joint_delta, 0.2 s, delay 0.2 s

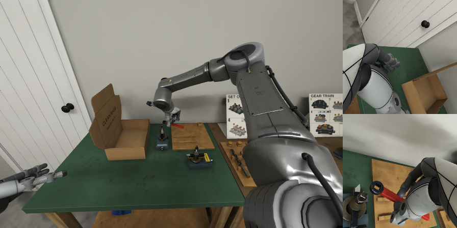R joints 109 69 -121 90 -101 73 -73, 650 -419 148, 0 0 -100, 42 -91 0, 1, tips 18 39 122, 19 63 123, 7 48 68, -11 47 60. L joints 35 42 -9 142 -137 90 -48, 519 90 258, 43 -86 -29, -77 -51 37, 104, tips 9 10 133, 25 -112 135, 6 -113 135, -11 -113 131. Torso joints 707. Base. Camera 130 -53 572, 72 -50 -49, -57 -82 0

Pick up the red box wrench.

R499502500503496496503499t503523489i504479488m500499501r500499500 B500500500
